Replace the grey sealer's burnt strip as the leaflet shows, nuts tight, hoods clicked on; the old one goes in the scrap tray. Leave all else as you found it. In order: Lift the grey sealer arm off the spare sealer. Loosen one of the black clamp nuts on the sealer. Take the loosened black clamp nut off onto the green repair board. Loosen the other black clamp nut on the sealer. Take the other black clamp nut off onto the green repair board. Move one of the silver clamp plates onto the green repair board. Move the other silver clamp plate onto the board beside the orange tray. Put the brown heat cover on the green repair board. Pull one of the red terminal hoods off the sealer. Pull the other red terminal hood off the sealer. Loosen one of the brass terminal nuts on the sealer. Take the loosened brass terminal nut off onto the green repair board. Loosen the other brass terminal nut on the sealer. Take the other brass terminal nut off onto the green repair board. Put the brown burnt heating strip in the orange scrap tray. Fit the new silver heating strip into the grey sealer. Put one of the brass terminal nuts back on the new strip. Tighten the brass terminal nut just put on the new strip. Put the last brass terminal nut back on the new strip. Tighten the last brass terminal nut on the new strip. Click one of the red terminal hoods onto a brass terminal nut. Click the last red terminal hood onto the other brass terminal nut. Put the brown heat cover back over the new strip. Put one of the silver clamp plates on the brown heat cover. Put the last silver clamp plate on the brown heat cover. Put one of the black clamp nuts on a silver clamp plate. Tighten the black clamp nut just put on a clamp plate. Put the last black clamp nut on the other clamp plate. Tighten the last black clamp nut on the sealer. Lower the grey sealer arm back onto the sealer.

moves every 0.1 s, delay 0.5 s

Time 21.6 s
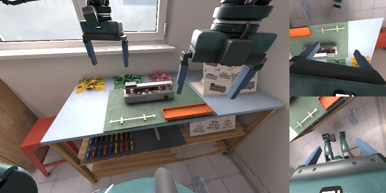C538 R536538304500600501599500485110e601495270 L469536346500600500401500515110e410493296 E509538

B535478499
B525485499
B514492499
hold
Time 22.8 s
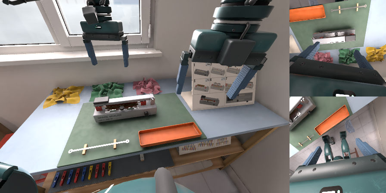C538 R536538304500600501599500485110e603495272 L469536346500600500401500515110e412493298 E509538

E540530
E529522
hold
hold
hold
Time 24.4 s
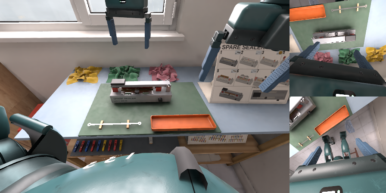C545 R548536298500600501595500469110e608493256 L488535351500600500404500527106e424491313 E518545

R531500490 L503528509500447500500e501512510
R534500489 L503529508501447500500e502513510
R536500488 L503528508501449499500e501514510
R537500487 L503528507500455499500e502512509
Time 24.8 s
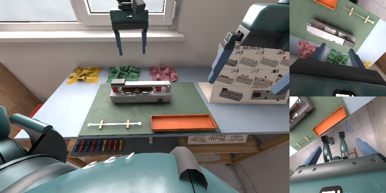C545 R554536296500600501595500469110e612495252 L489543354500600500403500474070e426491313 E518545

R538500488 L502527505500465499500e501514510
R538500488 L501526503500477500500e500514509
R536500488 L501522502500489500500
R534499489 L500516501500496500500
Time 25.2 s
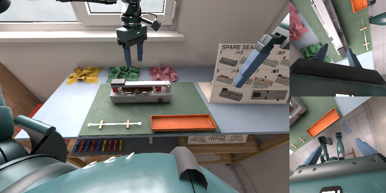C545 R566536292500600501595500469110e620501243 L491555357500600500449500414060e427495317 E518545

R533500489 L500511500
R529500490 L500505500
R525500492e503506483
R522500493e501502484
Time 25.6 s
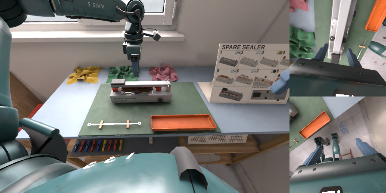C545 R583536287500600501595500469110e626508233 L491567359500600500500500400060e427501321 E518545

R517500494500500500500e500500486
R512500496e499498491
R507500498e499498494
R503500499
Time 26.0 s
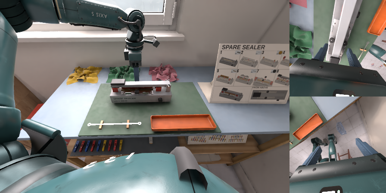C545 R596536282500600501595500469110e630515225 L492572360500600500503500400060e427503322 E518545

hold
hold
hold
hold
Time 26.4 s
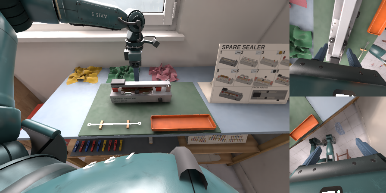C545 R604536280500600501595500469110e630515219 L492572360500600500503500400060e427503322 E518545

L501504499
L501510497
L501518497501501500500
L501523498
L500524499500500500500
L500523500e498516507
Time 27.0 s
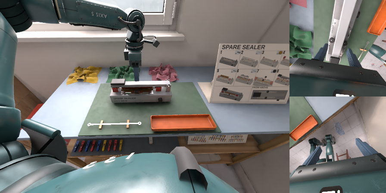C545 R604536280500600501595500469110e630515218 L492572360500600500503500400060e427503322 E518545

L500516501e497514506
L500509500
R501500500 L500503500
hold
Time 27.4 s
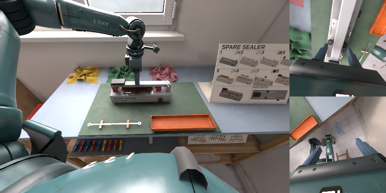C545 R604536280500600501595500469110e630515218 L492578359500600501502501400060e427505323 E518545

hold
L500500500500500500460
L500500500500500500460
L500500500500500500460
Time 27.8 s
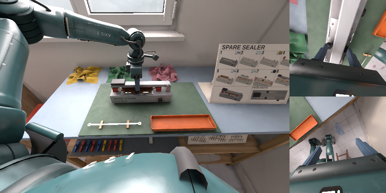C545 R604536280500600501595500469110e630515218 L492586359500600500503500400060e427510326 E518545

L500500500500500500460
L500500500500500500460
L500500500500500500466
hold
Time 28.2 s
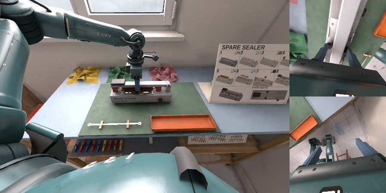C545 R605536280500600501595500469110e630515218 L492586359500600500503500400055e427510326 E518545

hold
hold
hold
L500498500
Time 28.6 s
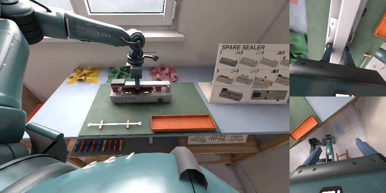C545 R605536280500600501595500469110e630515218 L492586359500600500503500400034e427510326 E518545

L500495500
L500490500
L500486500
L500481503
L500477507
L500479518
L500488528
L499507535
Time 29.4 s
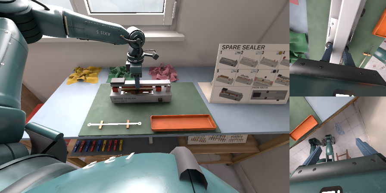C545 R605536280500600501595500469110e630515218 L492584359500600500503500400034e427510325 E518545

L499524538
L498536535
L499540529
L499541520
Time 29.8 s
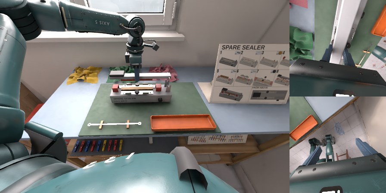C545 R605536280500600501595500469110e630515218 L492576364500600500503500400034e427508325 E518545

L499538511e510519506
L499532505e507514504
L501523501e504509502
L500513500
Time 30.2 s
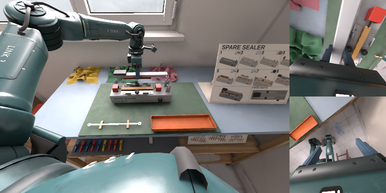C545 R605536280500600501595500469110e630515218 L491587379500600499503499400034e435515329 E518545

L500505500
L500501500
hold
hold
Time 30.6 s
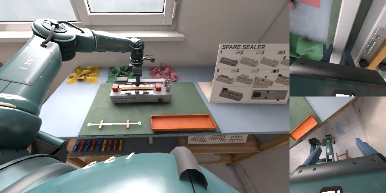C545 R605536280500600501595500469110e630515218 L491601383500600500503500400034e439524332 E518545

hold
hold
L499499499
hold
hold
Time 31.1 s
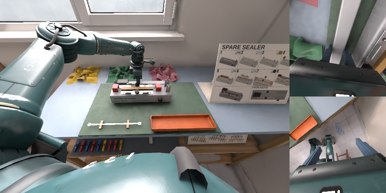C545 R605536280500600501595500469110e630515218 L491604383500600500503500400034e440526333 E518545

hold
L500500500500500500514
hold
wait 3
L500497499
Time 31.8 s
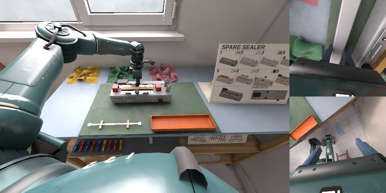C545 R605536280500600501595500469110e630515218 L491604383500600500503500400034e440526332 E518545

L500491499
L500481500
L500473500500501500500
L500467498500506500500
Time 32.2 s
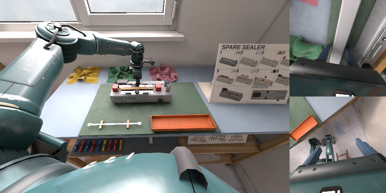C545 R605536280500600501595500469110e630515218 L491604383500600500503500400048e440526333 E518545

L500465495500514500482
L500471490500527500500
L500480484500539501500
L500489478500548501500
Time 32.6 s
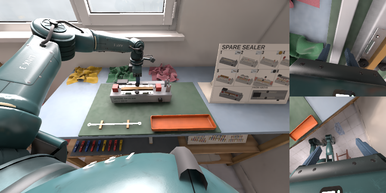C545 R605536280500600501595500469110e630515218 L491599383500600500503500400048e439524332 E518545

L500495475500553500500e484495495
L500499473499555500500e484497495
L500500473499555501500e485500496
L500501473500554501500e486502497
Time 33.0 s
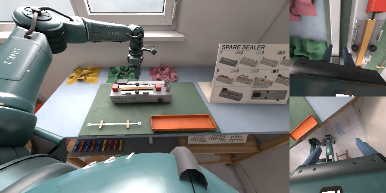C545 R605536280500600501595500469110e630515218 L491586380500600500474501403030e436518330 E518545

L500501472500555500500e485502496
L500500472499555500500e487502496
L500500474499553501500e490502497
L500502478500545501500e492503498
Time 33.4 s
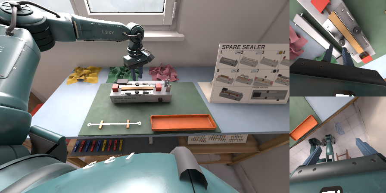C545 R605536280500600501595500469110e630515218 L491583369500600500414500449030e429516328 E518545

L500503482500535500500e494503499
L500504489499522500500
L500503495499510500500
hold
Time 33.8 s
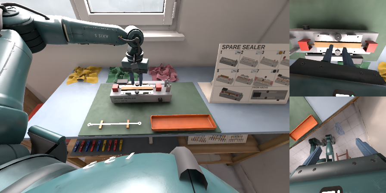C545 R605536280500600501595500469110e630515218 L491584357500600500404500527030e423516327 E518545

L500501500
L500501500500500500500
hold
hold
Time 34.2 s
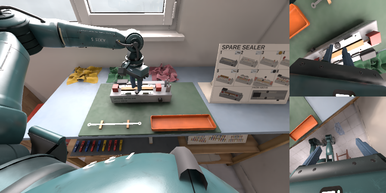C545 R605536280500600501595500469110e630515218 L491585351500600500425500566030e421518326 E518545

hold
hold
L500502500
L500504500
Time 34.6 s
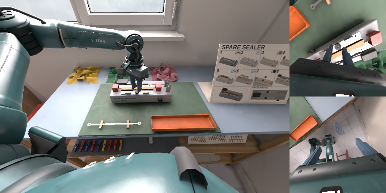C545 R605536280500600501595500469110e630515218 L491585351500600500426500567030e420518326 E518545

L500507500
L500508500
L500506500
L500504501
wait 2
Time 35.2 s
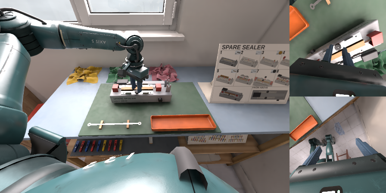C545 R605536280500600501595500469110e630515218 L491587351500600500426500567030e420519326 E518545

L500499500500500500470
hold
hold
L500500500
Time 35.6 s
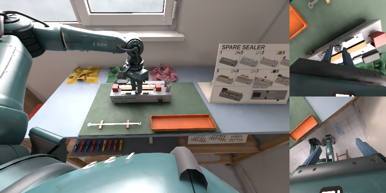C545 R605536280500600501595500469110e630515218 L491589351500600500426500567030e421520327 E518545

hold
hold
L500500500500477500500
L500500500500454500500e502494499
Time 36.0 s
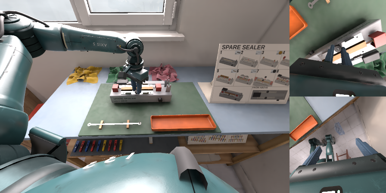C545 R605536280500600501595500469110e630515218 L491589351500600500426500567022e421520327 E518545

L500500500500444500500
L500500500500444499500
L500500500500445499500e500494498
L500500500500445499500
L500500500500445500500
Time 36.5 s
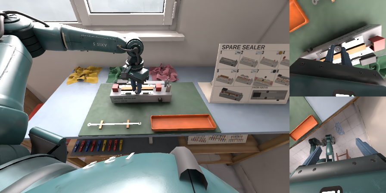C545 R605536280500600501595500469110e630515218 L491589351500600500413500549022e421520327 E518545

L500500500500445500500e502492498
L500500500500445499500
L500500500500444499500
L499500500500444500500e502492498
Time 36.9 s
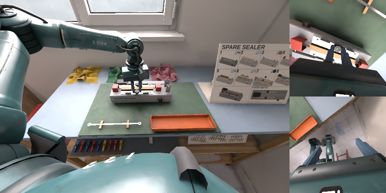C545 R605536280500600501595500469110e630515218 L491589351500600500404500470022e421517326 E518545

L499500500500444500500
L499500499500445500500
L499500499500445500500e504490497
L500500499500445500500e503494498
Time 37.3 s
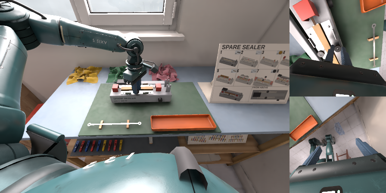C545 R605536280500600501595500469110e630515218 L491589351501600500465500406022e422514325 E518545

L500500499500444500500
L499500499499444500500
L500500499499444500500e499502501
L500500499499445500500
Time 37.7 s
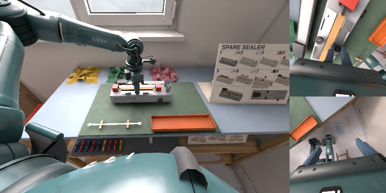C545 R605536280500600501595500469110e630515218 L491589351501600501535500406022e423511325 E518545

L500500499500445499500
L500500499500445499500e499501500
L500500499499445499500e498504501
L500500499499444499500
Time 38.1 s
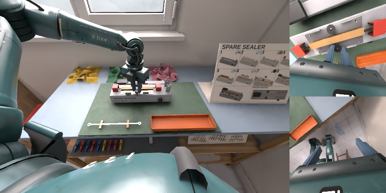C545 R605536280500600501595500469110e630515218 L491589351500600501592500461022e424508324 E518545

L500500499500444499500e499501500
L500500499500444500500e498503501
L500500499500448499500
L500500499500467499500
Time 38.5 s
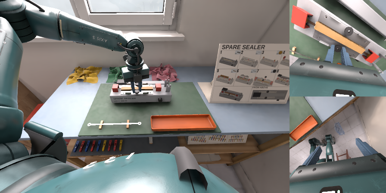C545 R605536280500600501595500469110e630515218 L491589351500600501592500540022e424509324 E518545

hold
hold
hold
L500500499500500500510
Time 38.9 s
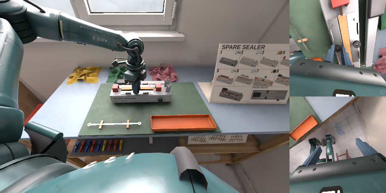C545 R605536280500600501595500469110e630515218 L491589351499600501533500594022e424510324 E518545

L500500499500500500507
hold
hold
L500500501500512500500
L500500501500532500500
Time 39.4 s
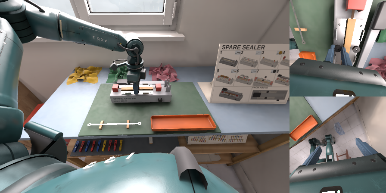C545 R605536280500600501595500469110e630515218 L491589351500600501514499599022e424509324 E518545

L500500500500547501500
L500500500500553501500
L501500500500553500500
L500500500500553500500e497506501
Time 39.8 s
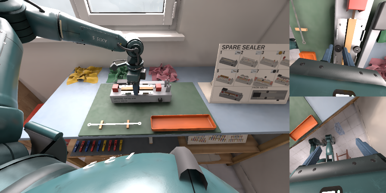C545 R605536280500600501595500469110e630515218 L491589351500600500514500599032e424509324 E518545

L500500500500552500500
L500500500500553500500
L500500500500553500500
L500500500501553500500e499505501
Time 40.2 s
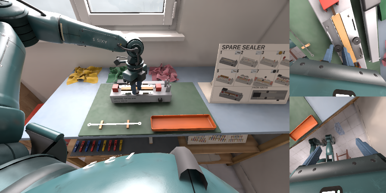C545 R605536280500600501595500469110e630515218 L491589351500600500567500574029e423512325 E518545

L500500500501553501500
L500500500500553501500
L500500500500552500500
L500501500500552500500e497503500
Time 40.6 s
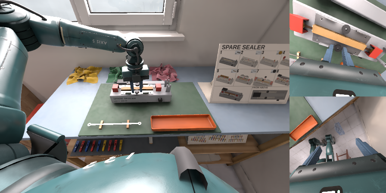C545 R605536280500600501595500469110e630515218 L491589351500600500600500497029e421516326 E518545

L500500500500553500500
L500500500500553500500
L500500500500552500500
L500500500500552500500e500504501
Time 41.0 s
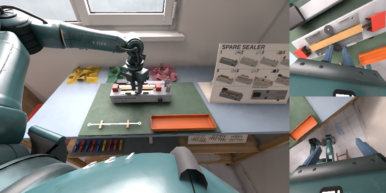C545 R605536280500600501595500469110e630515218 L491588351500600501576500435029e421518326 E518545

L500500500500552501500
L500500500501553501500
L500500500500553500500
L500500500500553500500e499502500
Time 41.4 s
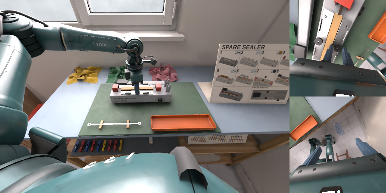C545 R605536280500600501595500469110e630515218 L491589351501600500509500400029e420520327 E518545

L500500500500552500500
L500500500500553501500
L500500500500552501500
L500500500500552500500e501503501
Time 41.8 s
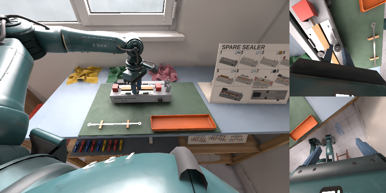C545 R605536280500600501595500469110e630515218 L491589351500600500437500422029e420522327 E518545

L500500500500541500500
L500500500500521500500
hold
hold
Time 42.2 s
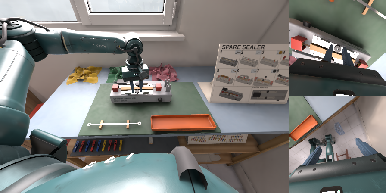C545 R605536280500600501595500469110e630515218 L491589351500600500401500488029e420524327 E518545

L500500500500500500471
hold
hold
hold
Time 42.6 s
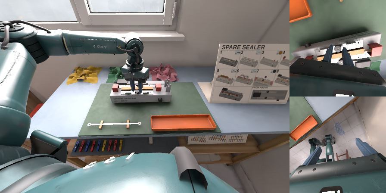C545 R605536280500600501595500469110e630515218 L491589351500600500410500543029e420525327 E518545

L500500500500487500500
L500500500500465500500
L500500500500449500500e500495499
L500500500500444500500
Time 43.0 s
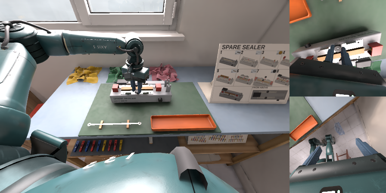C545 R605536280500600501595500469110e630515218 L491589351500600500410500544022e420525327 E518545

L500500500500444500500
L500500500500443499500e500495499
L500500500500443499500
L500500500500443499500
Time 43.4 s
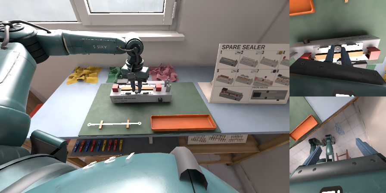C545 R605536280500600501595500469110e630515218 L491589351500600500402500522021e420525327 E518545

L499500500500443500500e502494499
L499500500500443500500
L499500500500442500500
L499500500500443500500
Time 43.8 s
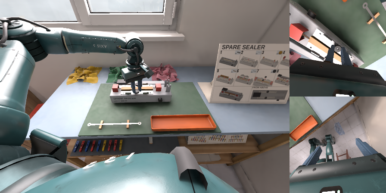C545 R605536280500600501595500469110e630515218 L491589351500600500418500443021e420523327 E518545

L499500499500443500500e502493499
L499500499500443500500
L499500499500443500500
L500500499499443500500e502492498
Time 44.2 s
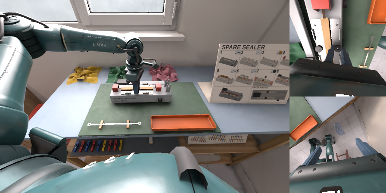C545 R605536280500600501595500469110e630515218 L491589351501600500487500401021e420520327 E518545

L500500499499446499500
L500500499499450499500
L500500499500453500500
L500500499500454500500
